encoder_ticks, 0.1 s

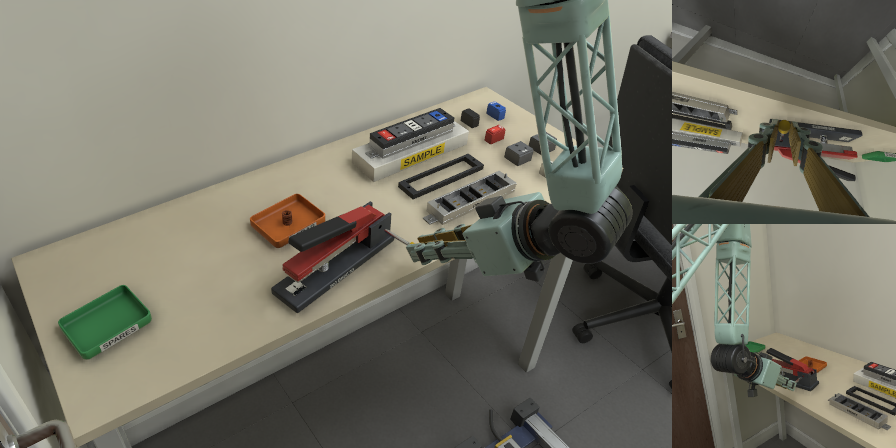R joints -33 58 142 16 -69 7, 664 313 74, 74 18 -64, -23 97 0, 22. Torso joints 218. Base. Camera 68 878 842, 64 -40 -66, -53 -84 0
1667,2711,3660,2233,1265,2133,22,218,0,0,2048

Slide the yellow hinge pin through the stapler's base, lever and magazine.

1668,2711,3654,2233,1270,2131,0,218,0,0,2048
